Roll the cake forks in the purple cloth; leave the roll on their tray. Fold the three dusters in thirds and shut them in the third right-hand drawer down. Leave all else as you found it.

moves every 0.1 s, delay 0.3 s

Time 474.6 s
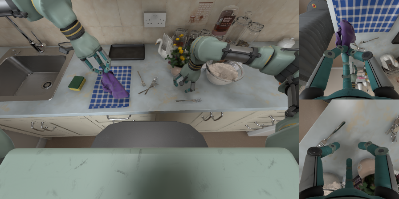C560 R547618342497600503459496591054t500465647i530517647m470518647e612553308 L452580335523597500455511589002t500503645i511496648m499488642e383517292 E500560

R490497501499496498500 L487495503
R496498499 L495497501501502501500
L500498499
hold
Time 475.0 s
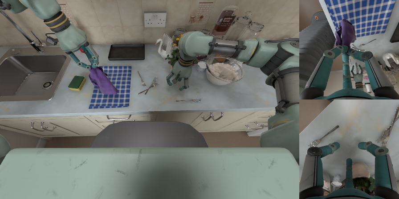C560 R540617343500600500450500587054t500465647i530517647m470518647e605551314 L443577338521598500466507594002t500503645i511496648m500488642e381516288 E500560

hold
hold
hold
R501499499 L501499499
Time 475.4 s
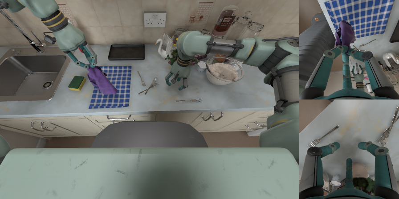C560 R540617343500600500450500587054t500465647i530517647m470518647e604551314 L442577338521598500466507594002t500503645i511496648m500488642e380516288 E500560

R502499499 L502498499e504497503
Le504497503
L502498499
R501498499
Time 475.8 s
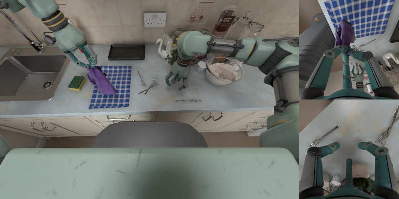C560 R540617343500600500450500587054t500465647i530517647m470518647e604551314 L443577338521598500466507594002t500503645i511496648m500488642e381516288 E500560

hold
hold
Rm499500500
Rt500494502i506504502m494503502
Rt500479504i519511504m481511504
